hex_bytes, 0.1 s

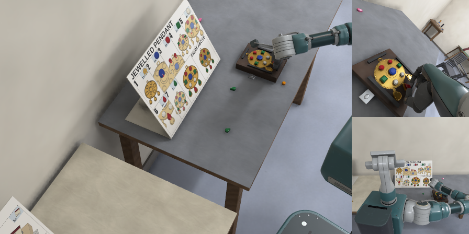R 342 1430 1265, 0 100 -1, 28 0 96, 7, tips 18 31 106, 18 62 107, 7 44 69, -10 41 62, -22 40 55. Base. Camera 1471, -3 81 58, 100 3 0

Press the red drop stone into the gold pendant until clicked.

800800800800800800FFF80080D8007FF7F4800800800800800800800800800800800800800
